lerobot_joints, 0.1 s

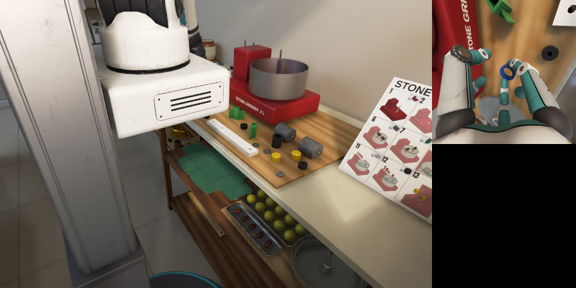R joints -56 57 92 -47 31 -32, 470 438 919, 38 -10 -92, -56 77 -32, 51, tips 0 -49 147, 22 -7 153, 16 22 108, -13 20 153, -46 -15 146. Torso joints 854. Base. Camera -96 -476 1347, 45 72 -53, 85 -53 0
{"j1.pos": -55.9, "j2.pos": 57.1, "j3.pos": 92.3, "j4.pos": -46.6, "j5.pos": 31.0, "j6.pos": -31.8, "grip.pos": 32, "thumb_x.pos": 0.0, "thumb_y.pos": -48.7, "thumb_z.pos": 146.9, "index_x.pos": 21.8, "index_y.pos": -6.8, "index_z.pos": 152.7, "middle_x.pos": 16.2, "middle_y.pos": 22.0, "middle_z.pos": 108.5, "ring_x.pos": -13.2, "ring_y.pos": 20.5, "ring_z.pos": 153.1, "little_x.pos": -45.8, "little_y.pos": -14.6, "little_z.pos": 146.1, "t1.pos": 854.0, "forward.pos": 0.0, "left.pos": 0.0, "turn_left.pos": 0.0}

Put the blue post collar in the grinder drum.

{"j1.pos": -55.0, "j2.pos": 52.3, "j3.pos": 92.7, "j4.pos": -41.0, "j5.pos": 36.1, "j6.pos": -35.2, "grip.pos": 23, "thumb_x.pos": 0.0, "thumb_y.pos": -48.5, "thumb_z.pos": 146.9, "index_x.pos": 12.7, "index_y.pos": -0.8, "index_z.pos": 149.7, "middle_x.pos": 16.2, "middle_y.pos": 22.1, "middle_z.pos": 108.4, "ring_x.pos": -5.4, "ring_y.pos": 12.2, "ring_z.pos": 149.0, "little_x.pos": -46.2, "little_y.pos": -14.7, "little_z.pos": 146.1, "t1.pos": 854.0, "forward.pos": 0.0, "left.pos": 0.0, "turn_left.pos": 0.0}
